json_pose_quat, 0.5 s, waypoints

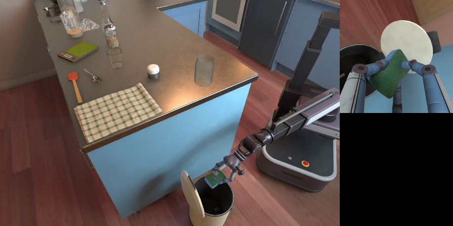R 752 -441 550, 69 -43 -59, -21 -89 41, 39, tips 0 -29 147, 19 11 145, -26 19 147. Camera 1318 -378 1552, -61 -35 -71, -47 88 -3
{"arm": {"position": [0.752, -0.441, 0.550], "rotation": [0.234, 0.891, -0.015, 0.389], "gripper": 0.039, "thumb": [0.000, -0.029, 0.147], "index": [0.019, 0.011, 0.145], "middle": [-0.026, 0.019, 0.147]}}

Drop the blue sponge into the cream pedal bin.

{"arm": {"position": [0.752, -0.441, 0.462], "rotation": [0.235, 0.890, -0.015, 0.390], "gripper": 0.024, "thumb": [0.000, -0.023, 0.145], "index": [0.020, 0.011, 0.145], "middle": [-0.020, 0.012, 0.145]}}
